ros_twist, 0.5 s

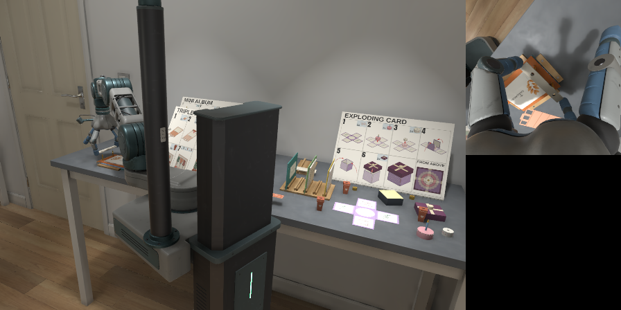R 729 -70 65, -1 0 -100, 39 -92 0, 108, tips 0 -62 158, 120 0 142, 0 64 158, -120 0 142. Base. Camera -678 553 557, 66 -68 -33, -71 -70 3

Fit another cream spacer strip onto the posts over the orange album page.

twist: {linear: {x: 0.002, y: 0.000, z: -0.031}, angular: {x: 0.00, y: 0.00, z: 0.01}}
gripper: {position: 0.105}
thumb: {thumb_x: 0.000, thumb_y: 0.000, thumb_z: 0.000}
index: {index_x: 0.000, index_y: 0.000, index_z: 0.000}
middle: {middle_x: 0.000, middle_y: 0.000, middle_z: 0.000}
ring: {ring_x: 0.000, ring_y: 0.000, ring_z: 0.000}
cmd_vel: {linear: {x: 0.000, y: 0.000}, angular: {z: 0.000}}
